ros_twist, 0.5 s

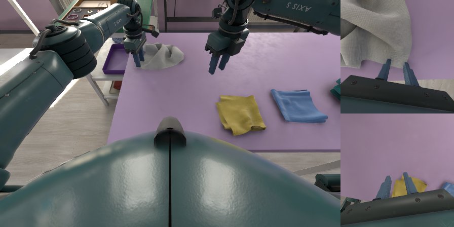R 489 -161 932, 1 0 -100, 50 -87 0, 34. L 650 139 838, 0 0 -100, -96 28 0, 34. Base. Head 0 57. Camera 99 0 1251, 54 0 -84, 0 -100 0

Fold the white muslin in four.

right_twist: {linear: {x: 0.000, y: 0.000, z: 0.000}, angular: {x: 0.00, y: 0.00, z: 0.00}}
right_gripper: {position: 0.034}
left_twist: {linear: {x: 0.000, y: 0.000, z: -0.012}, angular: {x: 0.00, y: 0.00, z: 0.00}}
left_gripper: {position: 0.034}
cmd_vel: {linear: {x: 0.000, y: 0.000}, angular: {z: 0.000}}
head: {pan: 0.00, tilt: 0.00}
